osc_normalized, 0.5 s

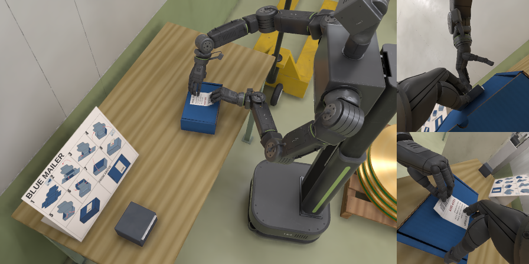R 565 -156 111, -2 -14 -99, 19 97 -14, 81, tips 12 -12 102, 18 90 104, 4 91 104, -11 92 101, -24 89 85. L 500 -107 102, 78 -4 -62, -62 3 -78, 0, tips 13 -33 104, 18 -42 104, 4 -41 105, -11 -39 101, -23 -39 92. Base. Camera 410 896 1328, 8 -55 -83, -99 -16 1

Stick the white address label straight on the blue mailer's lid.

[-0.001, 0.002, -0.089, 0.000, 0.000, 0.000, -1.00, 0.000, 0.000, 0.000, 0.000, 0.000, 0.000, 0.000, 0.000, 0.000, 0.000, 0.000, 0.000, 0.000, 0.000, 0.000, 0.000, 0.000, 0.000, 0.000, 0.000, 0.000, 1.00, 0.000, 0.000, 0.000, 0.000, 0.000, 0.000, -0.007, -0.005, 0.002, 0.005, 0.006, -0.005, 0.000, 0.000, 0.000, 0.000, 0.000, 0.000]
